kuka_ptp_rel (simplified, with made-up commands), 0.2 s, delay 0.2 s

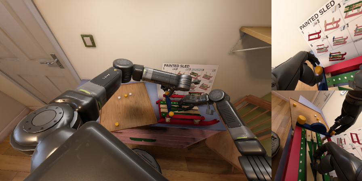R joints 54 16 -51 61 79 -75 -63, 527 -49 79, 1 1 -100, -1 100 1, 15, tips 15 32 124, 24 63 125, 6 62 125, -10 40 66, -22 39 59. L joints 79 18 -93 85 46 -97 113, 537 95 150, 0 -1 -100, -71 -70 1, 33, tips 15 -23 125, 24 -71 126, 6 -71 126, -10 -40 66, -21 -39 60. Torso joints 367. Base. Head 34 49. Camera 55 44 657, 54 37 -75, 57 -82 0

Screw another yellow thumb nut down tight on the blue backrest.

R: GRIP(27.9)
R: SET_middle({middle_x 0.1, middle_y -0.1, middle_z 1.1})
L: PTP_REL {A1 0.00, A2 0.15, A3 -0.03, A4 0.25, A5 -0.08, A6 0.12, A7 -0.05}
L: GRIP(29.0)
L: SET_thumb({thumb_x 0.6, thumb_y -3.0, thumb_z 0.0})
L: SET_index({index_x 0.0, index_y 4.6, index_z 0.0})
L: SET_middle({middle_x 1.0, middle_y 4.1, middle_z 0.0})
